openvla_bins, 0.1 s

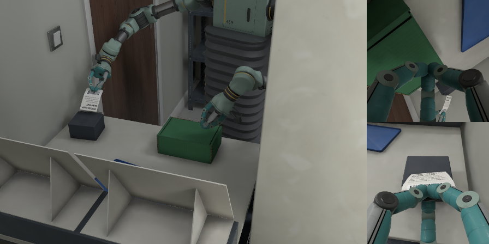R -397 -147 1917, -18 81 -56, -81 20 55, 0, tips 0 -7 147, 7 2 146, -6 5 147. L 83 11 1643, -58 70 41, -26 32 -91, 0, tips 0 8 146, 6 -4 147, -7 -4 147. Base. Camera 1051, -1 -84 -54

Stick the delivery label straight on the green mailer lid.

128 128 128 128 128 128 0 128 128 128 128 128 128 128 128 128 128 128 128 128 128 128 0 128 128 128 128 128 128 128 128 128 128 128 128
